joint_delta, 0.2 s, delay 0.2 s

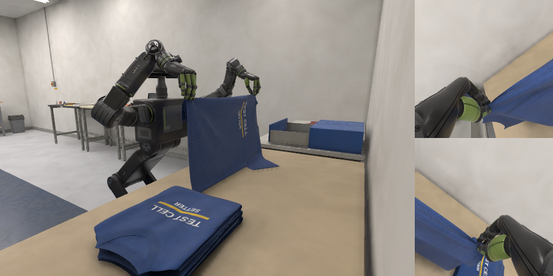R joints 101 59 -45 106 74 -104 36, 459 -316 1172, 22 0 -98, 98 0 22, 0, tips 15 37 125, 22 52 126, 4 51 126, -13 47 121, -27 49 109. L joints 129 64 -83 107 -95 89 -138, 458 302 1172, 22 1 -98, -98 0 -22, 0, tips 16 -37 125, 22 -52 126, 4 -52 126, -13 -47 122, -28 -49 109. Torso joints 311. Base. Camera 984 -1020 1202, -53 82 -21, 84 54 0

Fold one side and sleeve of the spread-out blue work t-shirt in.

R639496431467544487504500t505534483i497478490m501490495r500500500l500501500 L567480524464526549482499t504463482i497520491m501512494r500499500l500500500 B500500500
